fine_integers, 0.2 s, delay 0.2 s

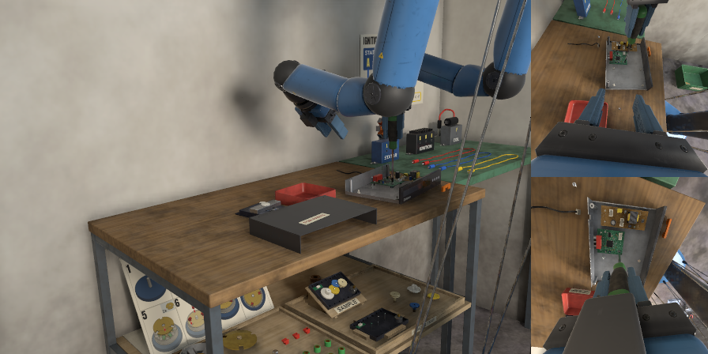R 471 -199 170, 0 0 -100, -90 -44 0, 30. L 491 29 206, 0 -71 -71, -100 0 0, 50. Base. Camera -465 1035 427, 76 -61 -24, -63 -77 -4
47075,-19936,16979,26649,-16601,0,2989,49056,2939,20620,17609,-17615,7279,5028,0,0,0

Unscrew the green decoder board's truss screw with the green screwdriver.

47198,-19908,16525,20590,-23706,-6,30,49066,2947,20612,17609,-17613,7280,5028,0,-5,-3
